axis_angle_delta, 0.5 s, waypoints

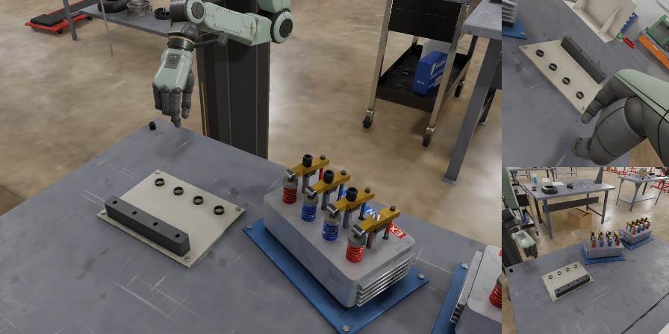R 257 -353 109, 3 -3 -100, 67 -75 4, 14, tips 19 33 149, 20 80 150, 8 52 89, -13 48 80. Base. Camera 1205 -687 703, -69 39 -61, 50 87 -1

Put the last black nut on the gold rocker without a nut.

position: -15.5 -3.3 -6.1; rotation: -0.04 0.12 0.99 3.8; gripper: 1.4; thumb: 0.0 0.0 0.0; index: 0.0 0.0 0.0; middle: 0.0 0.0 0.0; ring: 0.0 0.0 0.0
base: 0.0 0.0 0.0
